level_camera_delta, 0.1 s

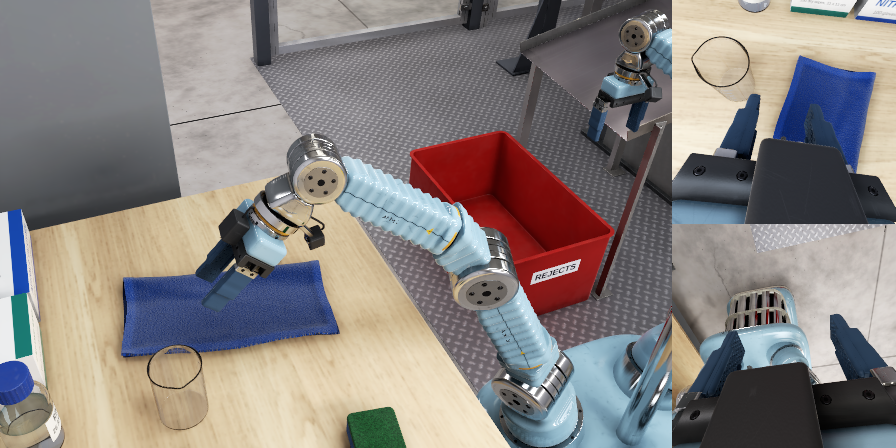R 611 799 1294, 0 100 0, 93 0 38, 94. L -160 680 683, -64 74 -21, -28 3 96, 50. Camera 1719, 1 64 77, 100 -1 0

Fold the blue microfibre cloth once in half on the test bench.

R500500500500500500500 L516499499504497496500
